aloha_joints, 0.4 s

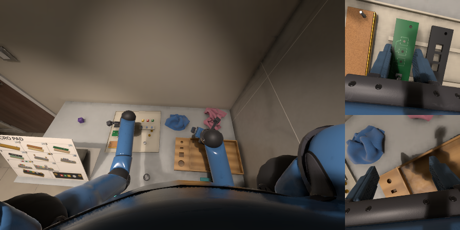R joints -6 -23 140 -8 -88 -145, 384 -214 162, 49 -9 -87, -47 -86 -18, 94. L joints -5 12 82 -28 -92 -94, 521 284 30, 6 47 -88, 99 -13 0, 41. Torso joints 708. Base. Camera 99 -10 840, 53 -7 -84, -14 -99 0
[-0.086, 0.205, 1.424, -0.497, -1.605, -1.637, 0.43, -0.107, -0.393, 2.439, -0.138, -1.537, -2.524, 1.00, 0.708, 0.000, 0.000, 0.000]

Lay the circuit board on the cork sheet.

[-0.088, 0.176, 1.520, -0.499, -1.664, -1.666, 0.33, -0.107, -0.394, 2.440, -0.138, -1.537, -2.523, 1.00, 0.708, 0.000, 0.000, 0.000]
